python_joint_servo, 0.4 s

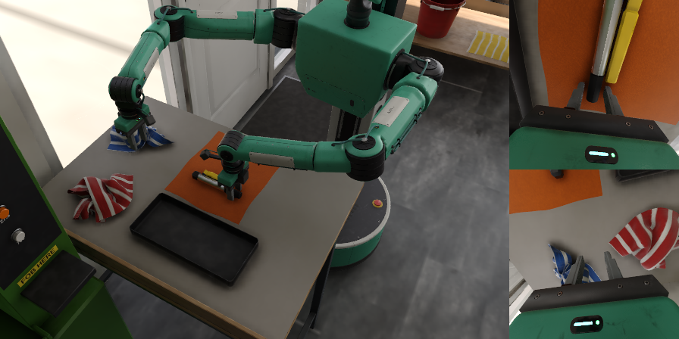R joints 99 51 -98 78 -85 91 -69, 678 -402 931, 0 -1 -100, 99 11 0, 39. L joints 91 4 -102 79 -87 78 -9, 590 -87 820, 0 0 -100, -99 -12 0, 38. Torso joints 538. Base. Camera 1279 500 1941, -54 -39 -75, -59 81 0
right.servo_j([1.731, 0.891, -1.706, 1.369, -1.482, 1.581, -1.209])
right.gripper.move(0.039)
left.servo_j([1.592, 0.075, -1.777, 1.385, -1.510, 1.367, -0.150])
left.gripper.move(0.038)
torso.move(0.538)
base.move(0.000, 0.000, 0.000)

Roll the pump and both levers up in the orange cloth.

right.servo_j([1.727, 0.887, -1.706, 1.372, -1.483, 1.577, -1.202])
left.servo_j([1.602, 0.079, -1.770, 1.389, -1.502, 1.377, -0.155])
